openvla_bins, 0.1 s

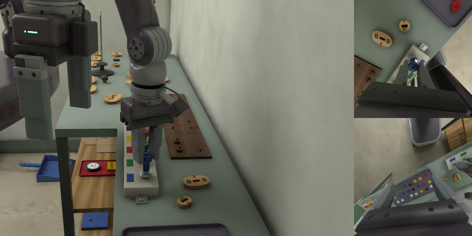R -145 -7 455, -5 92 39, 20 -37 91, 94. L -63 74 741, -6 92 39, -85 16 -51, 26. Base. Camera 442, 5 -92 -39

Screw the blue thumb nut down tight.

128 128 128 128 128 128 255 128 128 128 126 165 144 56 128 128 128
